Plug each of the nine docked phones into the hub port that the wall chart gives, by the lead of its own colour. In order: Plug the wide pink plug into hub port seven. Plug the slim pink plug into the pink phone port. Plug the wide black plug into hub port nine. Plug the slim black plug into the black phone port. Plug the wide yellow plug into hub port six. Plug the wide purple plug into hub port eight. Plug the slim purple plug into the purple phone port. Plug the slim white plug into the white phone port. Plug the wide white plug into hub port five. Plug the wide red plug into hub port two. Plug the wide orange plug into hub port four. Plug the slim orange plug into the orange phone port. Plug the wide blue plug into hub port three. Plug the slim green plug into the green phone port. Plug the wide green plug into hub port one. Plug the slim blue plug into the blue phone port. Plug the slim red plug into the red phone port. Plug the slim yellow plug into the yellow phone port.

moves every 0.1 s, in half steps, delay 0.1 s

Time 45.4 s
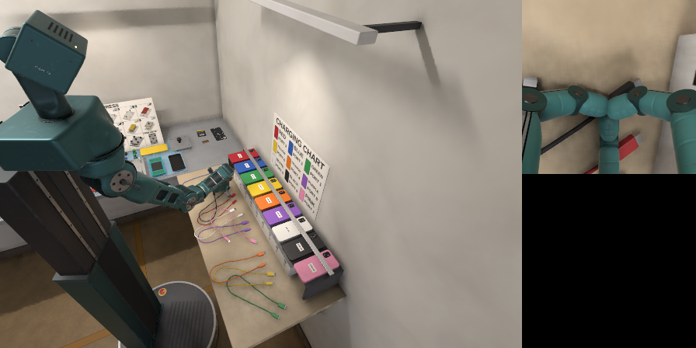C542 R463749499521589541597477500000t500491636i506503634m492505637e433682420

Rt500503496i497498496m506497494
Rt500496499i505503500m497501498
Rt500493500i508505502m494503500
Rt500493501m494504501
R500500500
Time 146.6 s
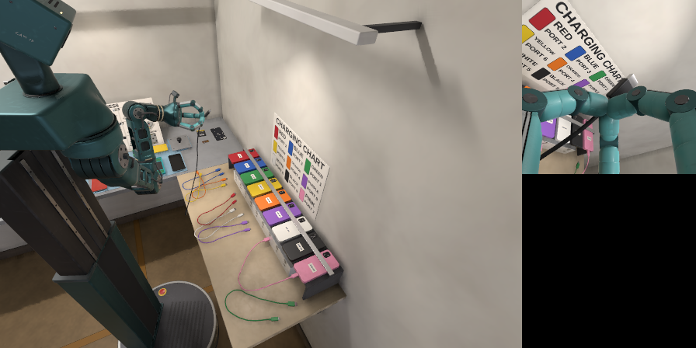C542 R454618470600507504507450414000t500491637i505503635m492505637e400668428

R527448475500536496500m515491487
R533462467500538500500
R538472460500538500500
R545480455500536500500
R552490449500534500500
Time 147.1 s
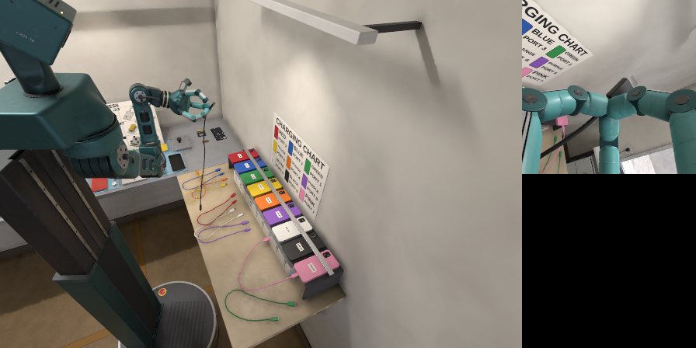C542 R462607461595504471477450417000t500491637i505503635m492505637e403658440

R555500446500532500500
R560506442500530500500
R563510439500526500500
R565514435500520500500
R564516433500512500500
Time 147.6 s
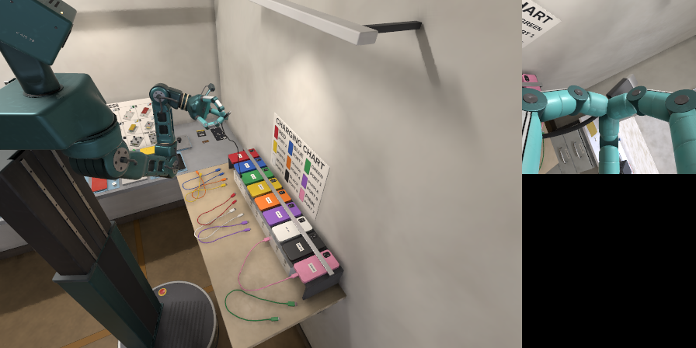C542 R477607444584504445455450426000t500491637i505503635m492505637e415657440

R559516433499504497500
R555518437498500495500
R551522446494500493500
R546524453493500490500
R539522458493500490500
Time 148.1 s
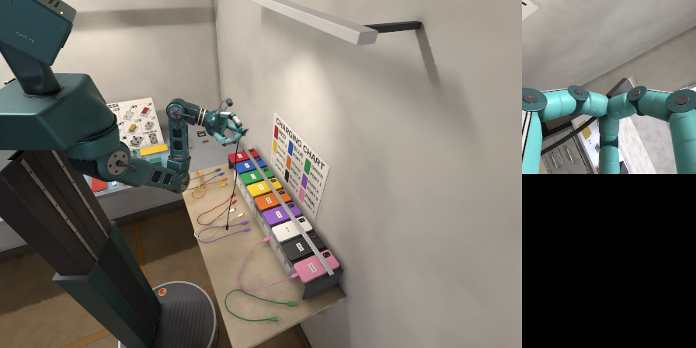C542 R493613428582500442450450430000t500491637i505503635m492505637e427665429

R532518464496500494500
R524512471
R520506476
R515504483
R510504487
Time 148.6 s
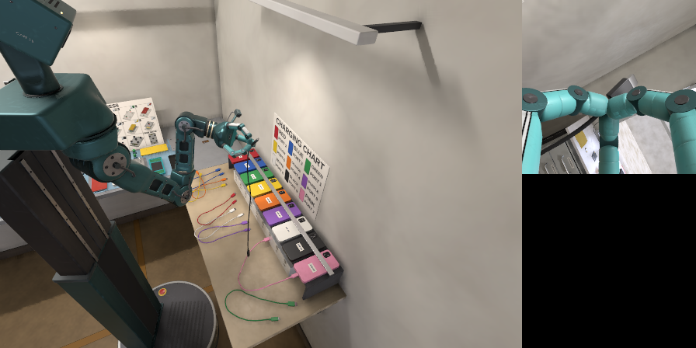C542 R500616419582495442448450431000t500491637i505503635m492505637e430671418

R506502492
hold
hold
R500500500
hold
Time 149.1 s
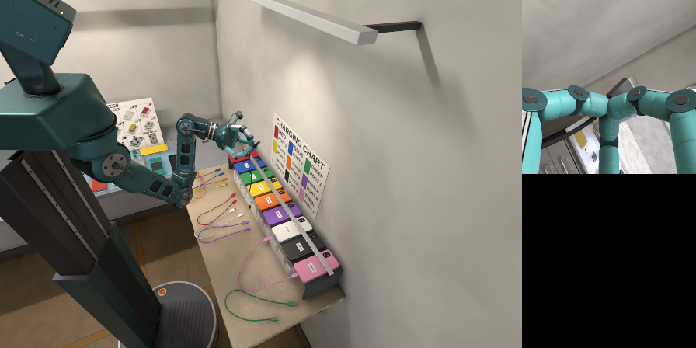C542 R501616418582495442448450431000t500491637i505503635m492505637e431671417

R496508500498500499500
R484520501
R471538502499502497500
R454556503500506500500
R444568503504512506500
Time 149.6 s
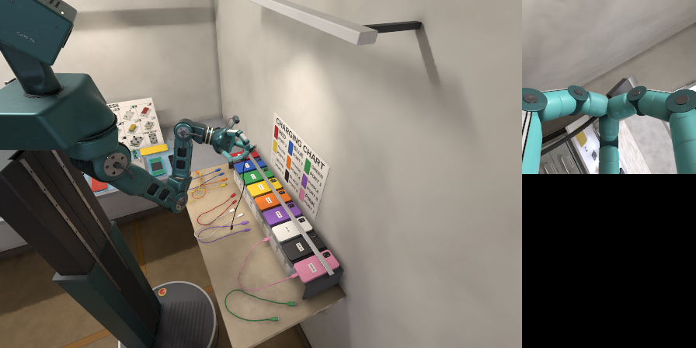C542 R497623418581494442447450432000t500491637i505503635m492505637e426674413

R439576503510520511500
R438580505517522516500i487493489m516491486
R438580507518518519500t500514489i485492486m518490483
R443582500516514518500t500515488i484491485m520489482
R451590491511514514500t500516487i483490483m520488480
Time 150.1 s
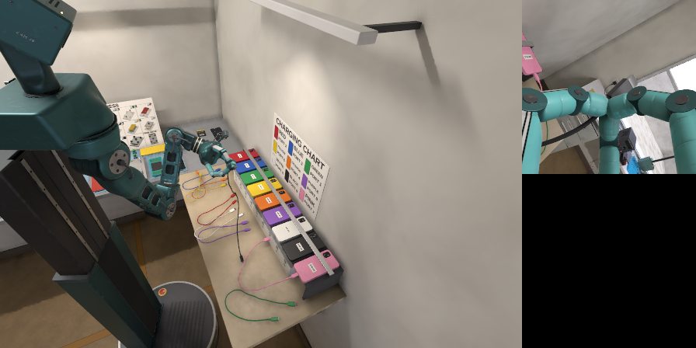C542 R480644419571511430443450435000t500491637i505503635m492505637e416679407

R471592478511518509500
R496588465513522510500
R519576458519520515500
R533560458526514521500
R538546460529506522500
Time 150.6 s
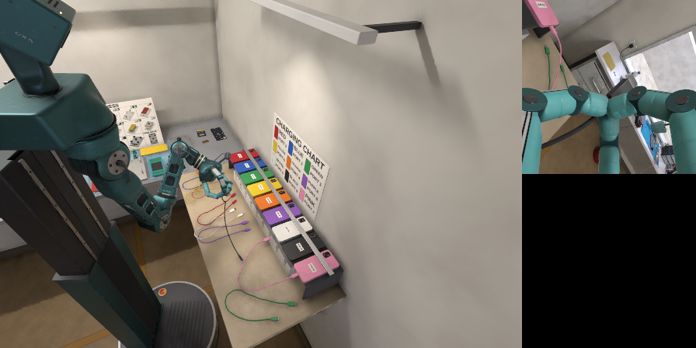C542 R477667411556529422438452438000t500491637i505503635m492505637e413682397

R537538462529500522500
R534534465532500521500
R533532467532500521500
R533532467530498520500
R533534467530498520500t500513490i487492488m517490485
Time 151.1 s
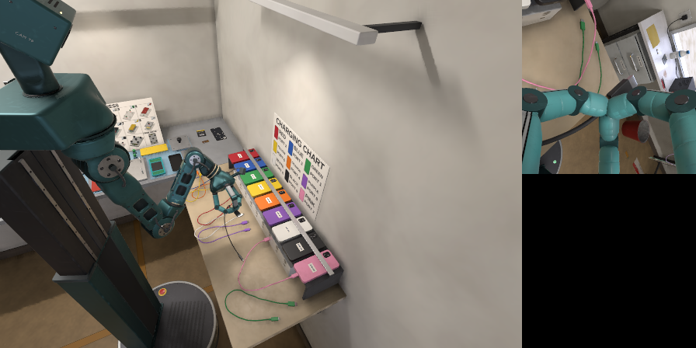C542 R487680401544562436447461425000t500491637i505503635m492505637e418683391

R534536465530498520500t500512491i488493489m515491487
R534536465530496520500
R535538463528490520500t500513490i487492488m516491485
R535542463525480518500t500512491i488493489m515491487
R532542464517472515500
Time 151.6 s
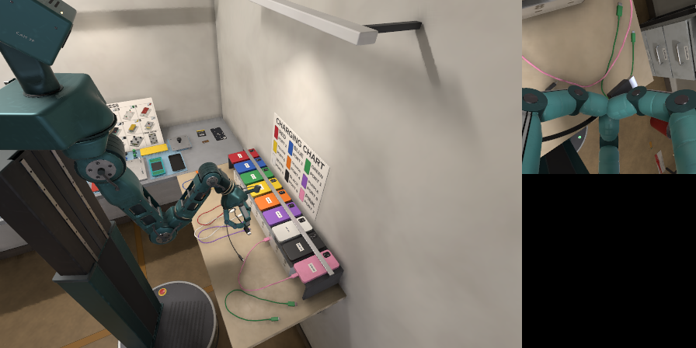C542 R495689392535583456457472414000t500491637i505503635m492505637e423682386

R528542469510468511500
R525540474506466507500
R523538480505464504500
R521536483504462502500
R519536482502464501500
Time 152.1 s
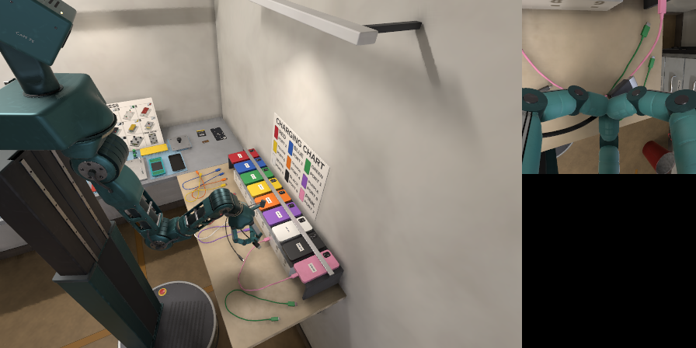C542 R502701385538589474488477403000t500491637i505503635m492505637e423683380

R518540484500464500500
R518544484500464500500
R520546485500466500500
R521548488498466499500
R518550489499464497500
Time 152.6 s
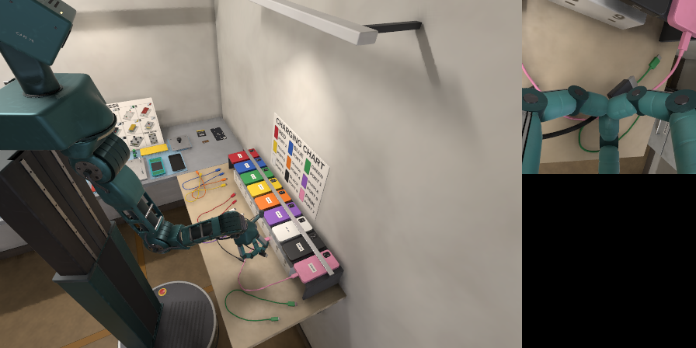C542 R508712381545589488520477405000t500491637i505503635m492505637e424682377

R516550490499464497500
R516554490500466496500
R518558490501466494500t500513490i487492488m516491485
R519558491499466493500
R521554492500466491500t500514489i485491486m518490484
